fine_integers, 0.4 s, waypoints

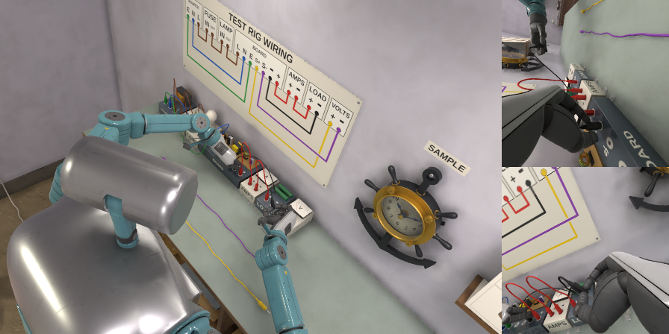R 557 37 157, 27 88 -38, 96 -29 0, 1, tips 18 35 106, 19 56 108, 7 44 64. L 629 300 71, 56 0 -83, -1 100 -1, 9, tips 14 -31 124, 15 -64 125, 7 -45 65. Base. Camera -79 -393 1136, 52 44 -73, 75 -65 13
55679,3728,15660,-17461,-12895,-11734,66,1760,3474,10564,1854,5644,10764,660,4436,6445,62945,30020,7129,-144,25516,-81,852,1386,-3136,12398,1539,-6431,12495,652,-4546,6470,0,0,0

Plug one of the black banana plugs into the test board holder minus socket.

56316,2682,16611,-16533,-12745,-11962,7,1718,3739,10393,1908,5263,10528,660,4445,6448,61176,29758,9777,-166,25545,-171,1313,1420,-2762,12474,1539,-6731,12495,656,-4411,7365,1,-1,-2
